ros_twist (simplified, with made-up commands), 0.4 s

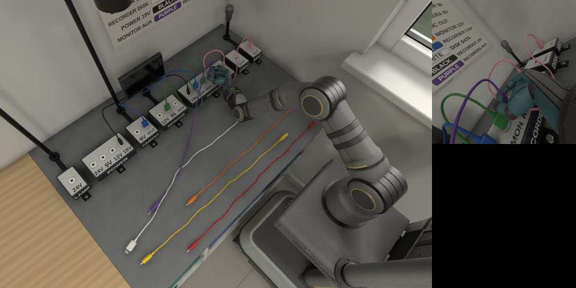R 700 -30 869, 93 37 -3, 37 -93 -7, 0, tips 18 29 90, 15 46 92, 5 38 53. Base. Camera 213 452 1655, 29 -34 -90, -69 -72 5

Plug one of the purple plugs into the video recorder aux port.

twist: {linear: {x: -0.029, y: 0.008, z: 0.029}, angular: {x: 0.00, y: 0.00, z: 0.00}}
gripper: {position: 0.000}
thumb: {thumb_x: 0.000, thumb_y: 0.000, thumb_z: 0.000}
index: {index_x: 0.000, index_y: 0.000, index_z: 0.000}
middle: {middle_x: 0.000, middle_y: 0.000, middle_z: 0.000}
cmd_vel: {linear: {x: 0.000, y: 0.000}, angular: {z: 0.000}}
